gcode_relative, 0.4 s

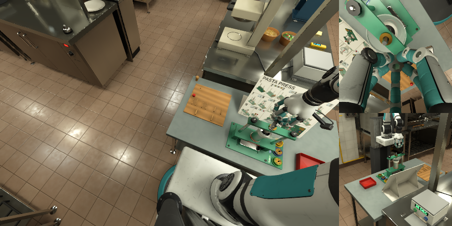R 447 -132 347, 0 0 -100, 11 99 0, 22, tips 0 -18 146, 18 -7 146, 11 17 147, -12 17 146, -18 -6 146. Base. Camera 0 213 890, 43 19 -88, 41 -91 0

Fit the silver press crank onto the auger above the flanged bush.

G91 G1 X5.4 Y-22.3 Z-10.7 A0.3 B0.1 C14.4 S7.5
M100 (middle) 0.1 -0.9 -0.1
M100 (ring) -1.1 -1.0 0.0
